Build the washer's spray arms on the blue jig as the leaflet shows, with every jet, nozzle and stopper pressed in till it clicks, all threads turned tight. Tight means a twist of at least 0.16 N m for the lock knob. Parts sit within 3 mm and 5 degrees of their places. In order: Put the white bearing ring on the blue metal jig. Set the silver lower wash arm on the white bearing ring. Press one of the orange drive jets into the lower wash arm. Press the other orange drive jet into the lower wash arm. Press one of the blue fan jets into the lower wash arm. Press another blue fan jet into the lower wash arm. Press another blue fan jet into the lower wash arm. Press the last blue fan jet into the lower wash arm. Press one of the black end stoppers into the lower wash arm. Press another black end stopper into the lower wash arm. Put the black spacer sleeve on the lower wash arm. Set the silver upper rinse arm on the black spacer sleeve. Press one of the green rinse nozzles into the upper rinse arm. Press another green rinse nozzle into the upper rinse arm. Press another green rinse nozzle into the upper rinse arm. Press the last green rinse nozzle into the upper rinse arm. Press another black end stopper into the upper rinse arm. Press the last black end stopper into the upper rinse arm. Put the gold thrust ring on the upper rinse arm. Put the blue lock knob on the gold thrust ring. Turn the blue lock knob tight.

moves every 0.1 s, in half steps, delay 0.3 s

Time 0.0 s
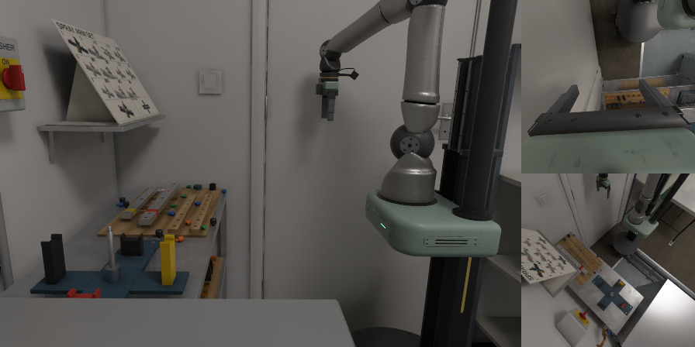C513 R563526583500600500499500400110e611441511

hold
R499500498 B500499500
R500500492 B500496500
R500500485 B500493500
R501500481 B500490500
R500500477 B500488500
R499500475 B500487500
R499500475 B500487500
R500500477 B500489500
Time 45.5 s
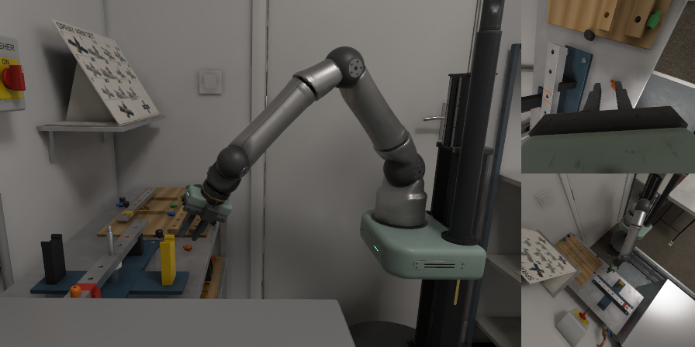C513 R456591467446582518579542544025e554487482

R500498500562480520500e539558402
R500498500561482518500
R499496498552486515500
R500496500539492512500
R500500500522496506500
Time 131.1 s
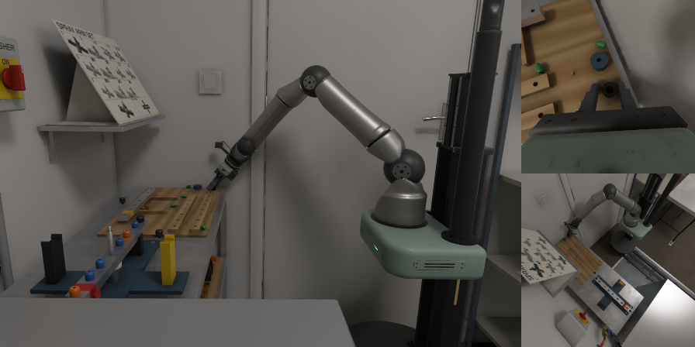C513 R455597603438576517527500596036e546494551

hold
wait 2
R499478498
R499458490501498498500
R495456458501492496500
R487468425500484494500
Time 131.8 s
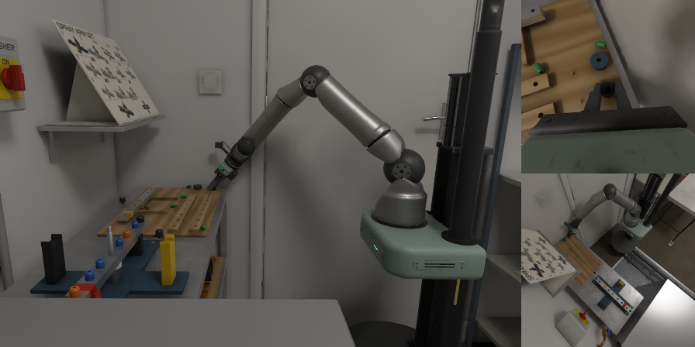C513 R455597603438576517527500596024e546494551

R484476399500478494500
R482482385500476494500
R481484379500474494500
R481482379500472494500
R481482379500474494500
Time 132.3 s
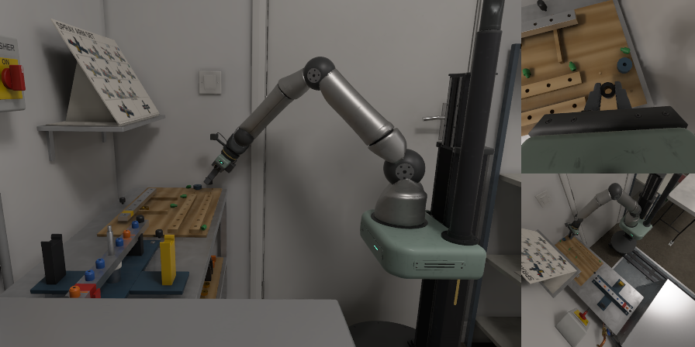C513 R453587588439579511516499599024e547487539

R482482376498474494500
R483484378499472496500
R481484381499472496500
R480482377499472496500
R480482377498472499500
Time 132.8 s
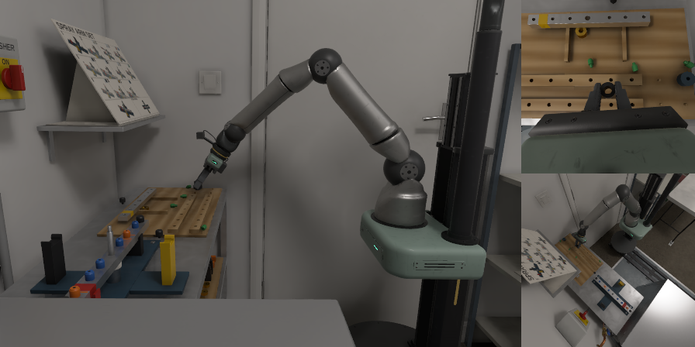C513 R447582554443582496490498600024e549483525

R481482381498474499500
R481482379498474499500
R480482377498472501500
R481482381498472501500
R481484381498474501500
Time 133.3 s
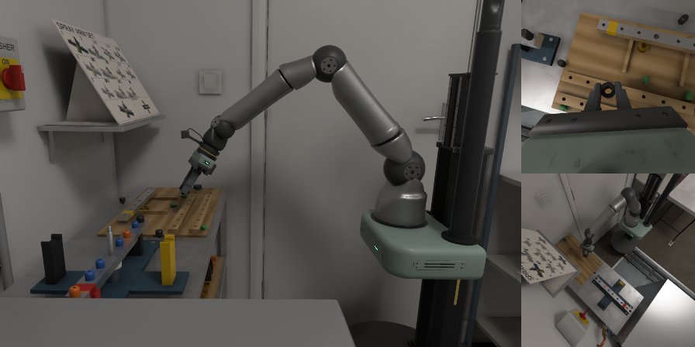C513 R443578524448583482467500594024e549483514

R481484379497474503500
R480482377497474503500
R481482379497474503500
R483482378495472504500
R481482381495472505500
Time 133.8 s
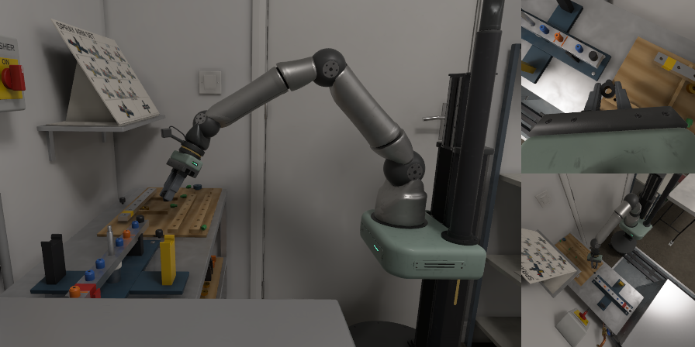C513 R437573486455583466442501581024e546486504

R481482381495474505500
R482484383495476505500
R484486397495478505500
R486488413495482505500
R491490436495486504500
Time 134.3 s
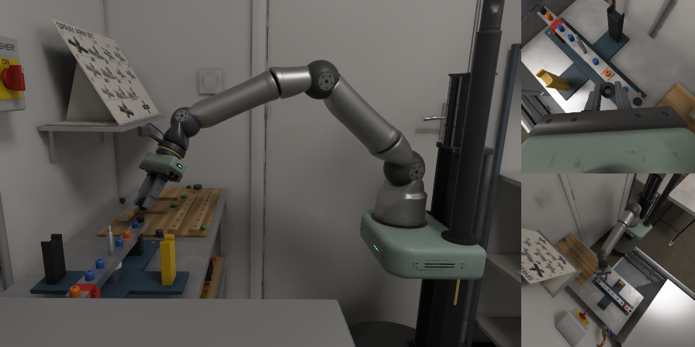C513 R432568452463580453423501563024e540495495

R495494458497490503500
R497496480
R498498492
hold
hold
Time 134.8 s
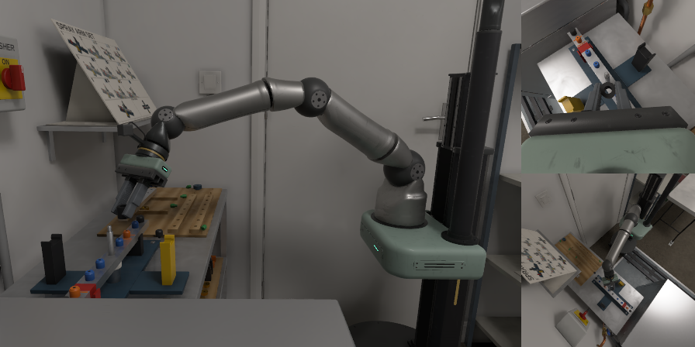C513 R429565431468577445414500550024e534505488

R492500486
R481502470
R480508464
R484510473
R489518484
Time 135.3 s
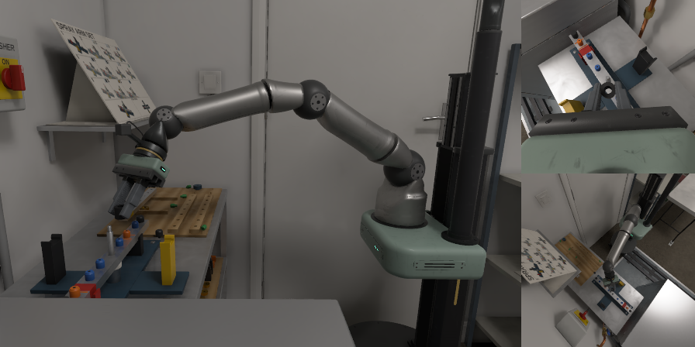C513 R428564429468577444413500550024e533507487

R496528495
R500530500
R500532500
R499544498
R500548500
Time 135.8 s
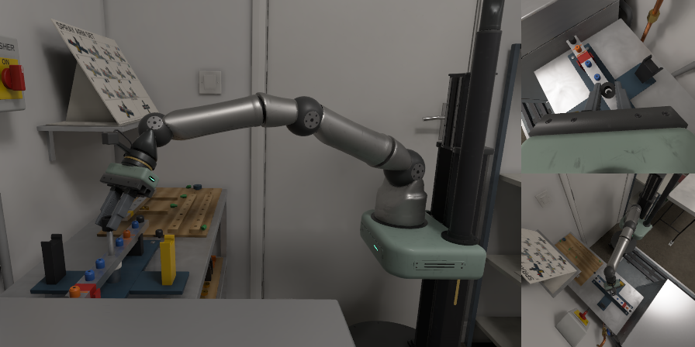C513 R425569423468577444413500550024e529516484

R500544500
R500532500
R500516500
hold
hold
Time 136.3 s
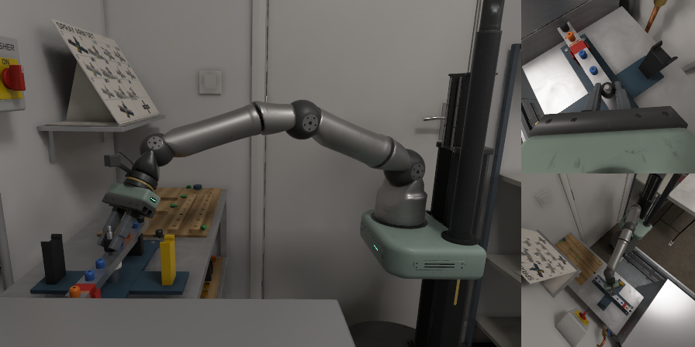C513 R425580423468577444413500550024e528519484

R500502500500500500510
hold
hold
hold
hold
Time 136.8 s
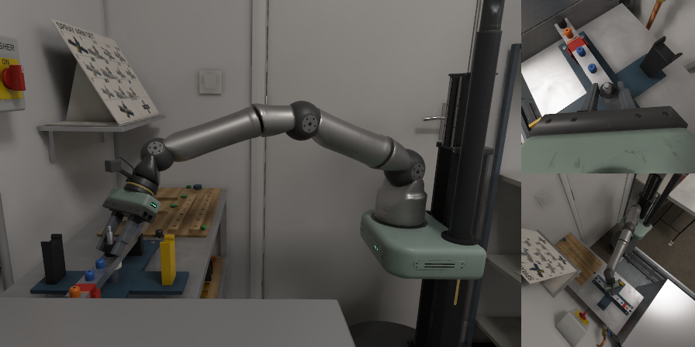C513 R425582423468576444413500550034e528519484

hold
R500480500
R501460502
R504446507
R509448518
R516456541502500501500
R516466564507500502500
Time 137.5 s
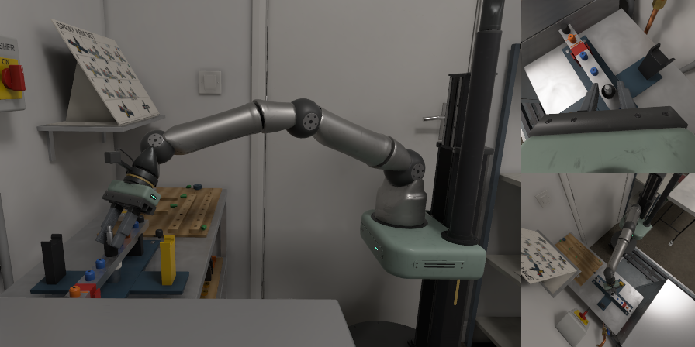C513 R425576423468576444413500550033e528518484

R506484588516500504500
R494502604525498508506
R482514615531498508500
R476518621535498507500
R474520622536498509500
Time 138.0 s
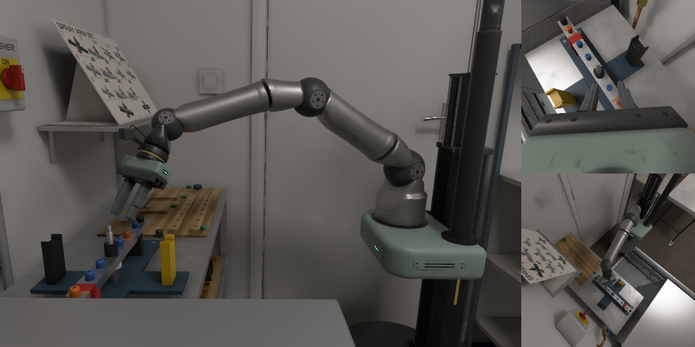C513 R427568440465580451413493550033e534505490

R472520624536498509500
R472520624537498506500
R474520623537496504500
R476520621537496504500
R474520623537498504500
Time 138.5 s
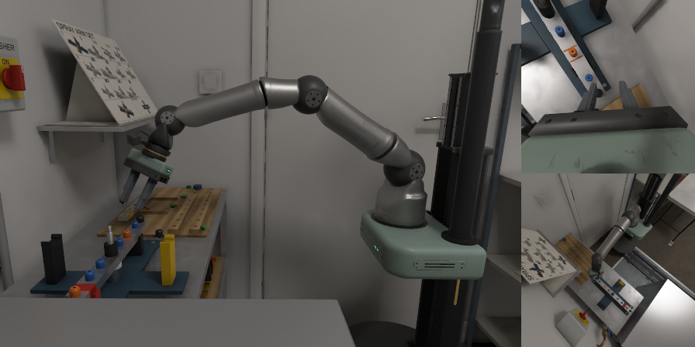C513 R421572470460588475414473543039e533503494

R474520622536498502500
R474520622537498500500
R474520622537498500500
R474520622537496500500
R474520622537496498500
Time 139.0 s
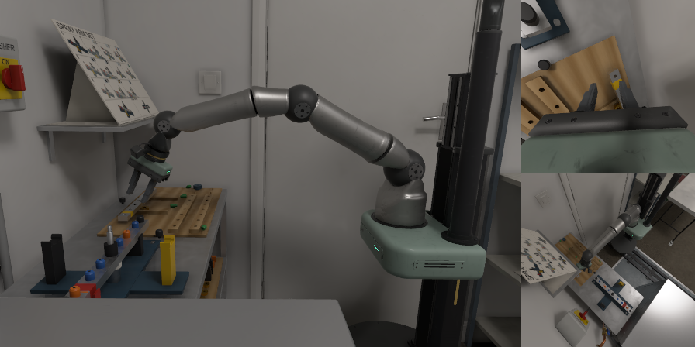C513 R414577505457590505414457527039e528509499

R475520617534498497500
R477516604531500498500
R483514588527500499500
R487510564520500498500
R491506542512500499500
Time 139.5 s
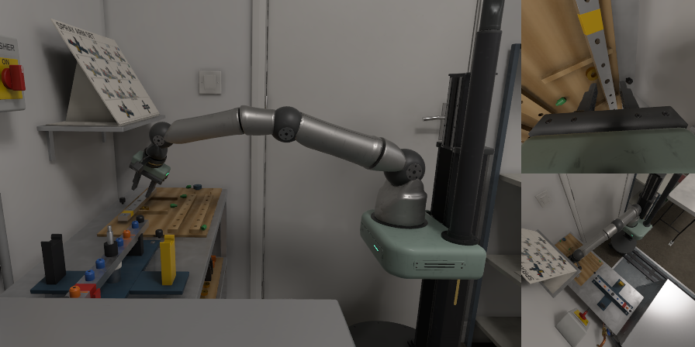C513 R406583541458583537412452507039e520524506

R495504520506500498500
hold
hold
R500500500
R500502500
